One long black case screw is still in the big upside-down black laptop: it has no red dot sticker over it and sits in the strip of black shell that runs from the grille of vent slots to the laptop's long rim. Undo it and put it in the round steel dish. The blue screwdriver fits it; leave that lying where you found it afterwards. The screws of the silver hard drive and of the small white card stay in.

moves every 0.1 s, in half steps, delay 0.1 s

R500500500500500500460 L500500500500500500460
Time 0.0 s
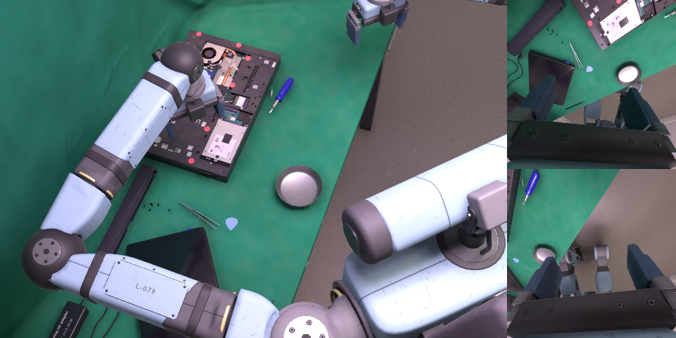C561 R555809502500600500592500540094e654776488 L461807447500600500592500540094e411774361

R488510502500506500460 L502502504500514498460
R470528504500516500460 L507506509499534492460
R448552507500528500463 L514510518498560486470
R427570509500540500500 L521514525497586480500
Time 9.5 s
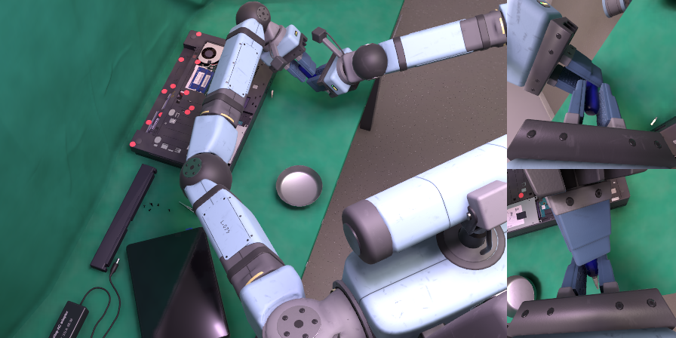C561 R524847498440575529544500590019e649787489 L522842499567567467427567487019e467814417

hold
hold
R504496498
R511488495
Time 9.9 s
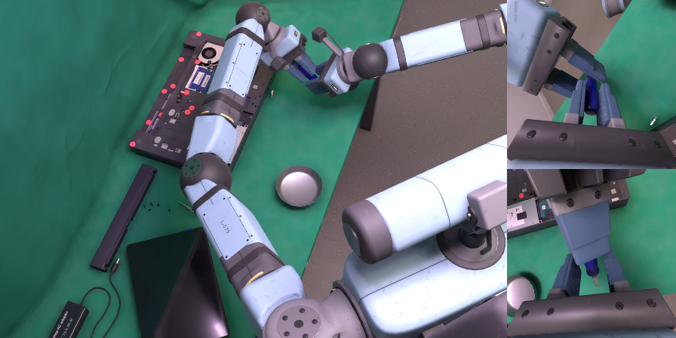C561 R525846497440575530544500590036e649787489 L521842499567567467427567487019e467814417

R525476491500502500500 L496500502500500502500
R541466487500506500500 L491500505503500508500
R557468489500514500500 L483500508508498515500
R572476493500524500500 L472500514511498525500
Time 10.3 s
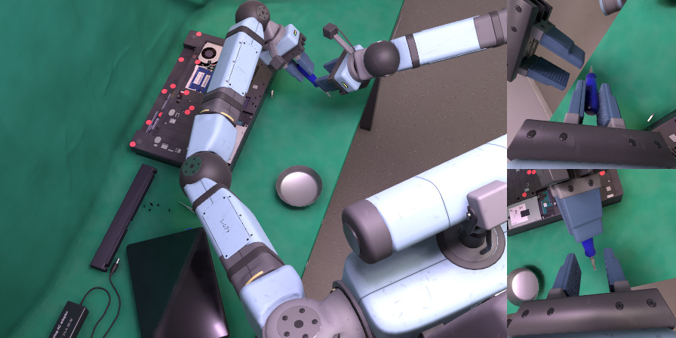C561 R533840495442574533549500587036e658784488 L519842500563572469423563489019e466812417

R574482497500530500500 L464500519514498528500
R566488500500528500500 L464500519516498530500e482462504
R546492500500520500500 L462502517514498532500
R522496499 L460500519514498532500
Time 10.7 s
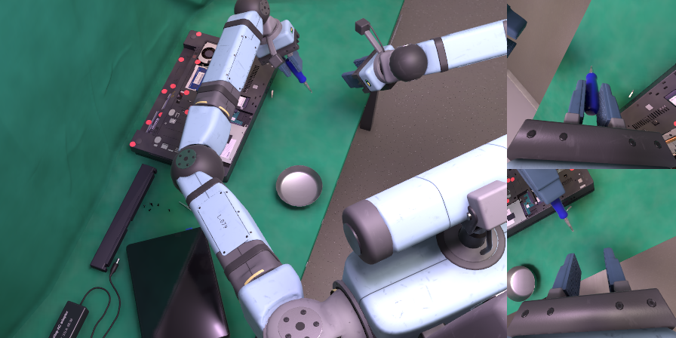C561 R547837495449574544565500576036e669784485 L511843504544587479410544493019e463805418

L462498519516498530500
L462498519516500530500
L460498519514500530500
L462498519514498530500
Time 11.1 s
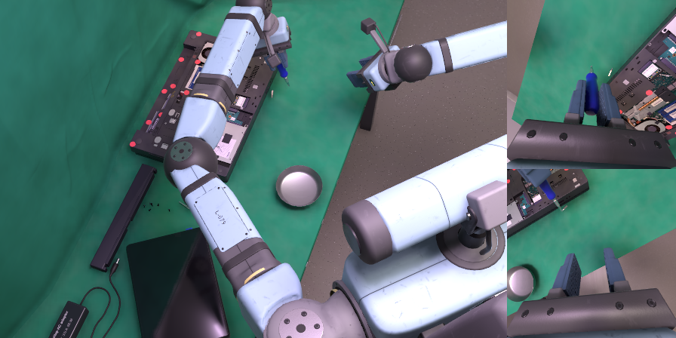C561 R548837495449574544566500575036e670784485 L503842508525596488403525496019e461800418

L464500519514498530500
L466502516514498528500
L473508513511498521500
L485518508505500511500
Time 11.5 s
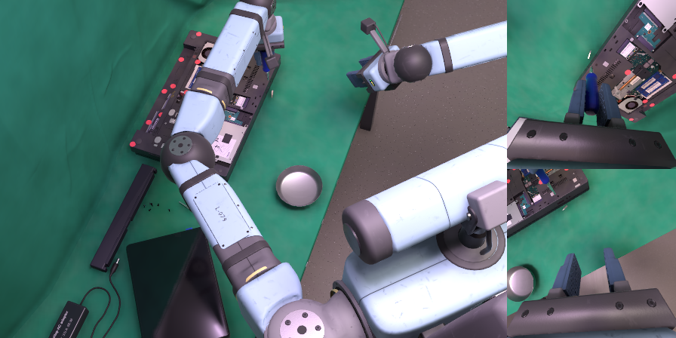C561 R548837495449574544566500575036e669784485 L495843512502600499400502496019e460795418

L496524502
L500522500500500502500
L500512500
hold
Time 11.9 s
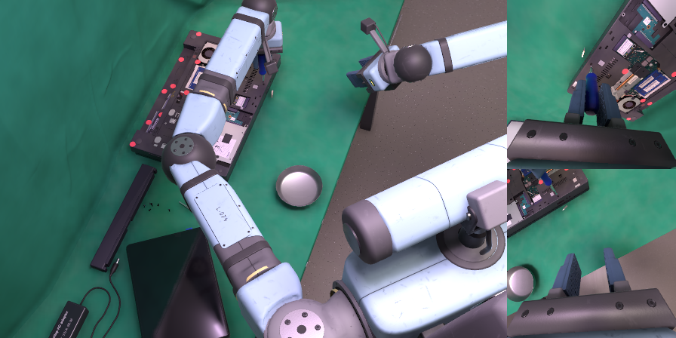C561 R548837495449574544566500575036e669784485 L494847512500600500400500496019e461797418

hold
L502502500
L502504500
L502506500
L500506500
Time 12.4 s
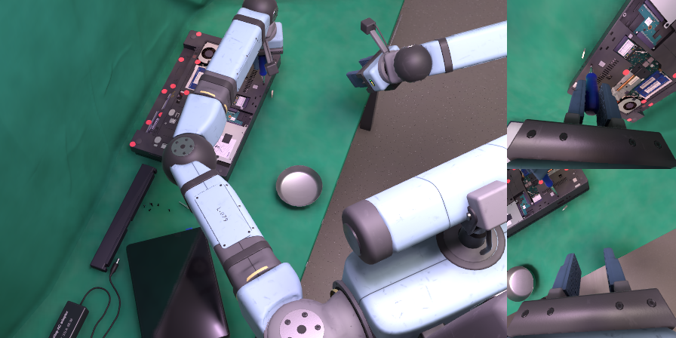C561 R548837495449574544566500575036e669784485 L495848512500600500400500496019e461798418

L500506500
L500506500
L500510500
L500512500
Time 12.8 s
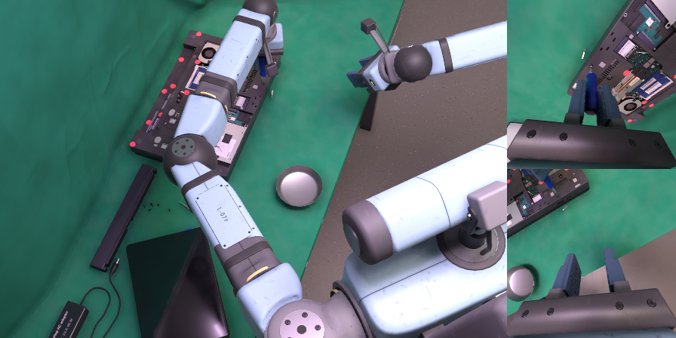C561 R548836495449574544566500575036e669784485 L495849512500600500400500496019e461798418

hold
hold
L500512500500464498500e498502498
L498512498500426498500e496504497
L498512498500408500500e498508498
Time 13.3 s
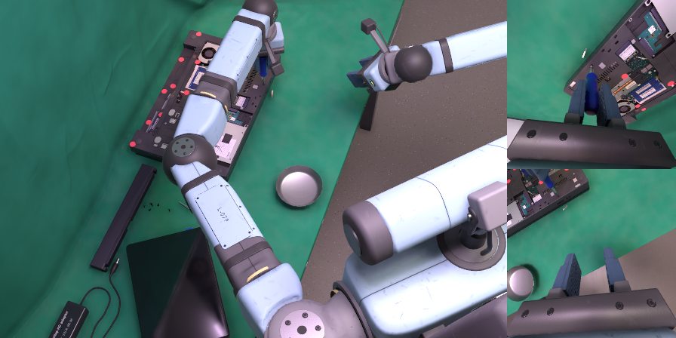C561 R548836495449574544566500575036e669784485 L495849512500600500405500469019e461798418

L500512498498396500500e502510500
L500512498498390500500e502508500
L500512498498390498500
L498512498498390498500
